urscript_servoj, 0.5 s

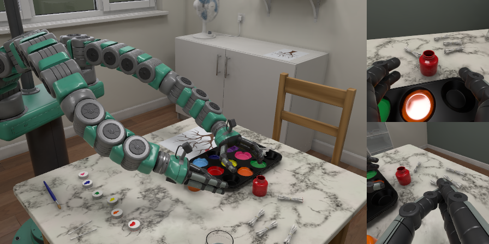R joints -13 23 22 14 82 14 -34, 958 -236 846, 82 43 -38, 47 -88 0, 0, tips 0 19 142, 12 22 158, -12 22 158. L joints -44 29 25 7 93 12 -24, 990 -52 812, 79 -52 -33, -56 -83 -5, 90, tips 0 57 146, 12 -49 146, -12 -51 147. Camera 1228 -961 1389, -41 80 -43, 89 46 0
servoj([-0.2287, 0.4000, 0.3794, 0.2427, 1.4226, 0.2390, -0.5875]) # right
rq_move(255) # right
set_thumb([0.000, 0.019, 0.142]) # right
set_index([0.012, 0.022, 0.158]) # right
set_middle([-0.012, 0.022, 0.158]) # right
servoj([-0.7669, 0.5069, 0.4363, 0.1293, 1.6269, 0.2076, -0.4235]) # left
rq_move(74) # left
set_thumb([0.000, 0.057, 0.146]) # left
set_index([0.012, -0.049, 0.146]) # left
set_middle([-0.012, -0.051, 0.147]) # left

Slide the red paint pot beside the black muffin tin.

servoj([-0.2280, 0.4000, 0.3790, 0.2427, 1.4220, 0.2393, -0.5866]) # right
set_thumb([0.000, 0.034, 0.126]) # right
set_index([0.012, 0.015, 0.157]) # right
set_middle([-0.012, 0.015, 0.157]) # right
servoj([-0.6788, 0.5429, 0.3565, 0.0969, 1.6584, 0.1959, -0.3381]) # left
rq_move(128) # left
set_thumb([0.000, 0.041, 0.146]) # left
set_index([0.012, -0.038, 0.146]) # left
set_middle([-0.012, -0.037, 0.147]) # left
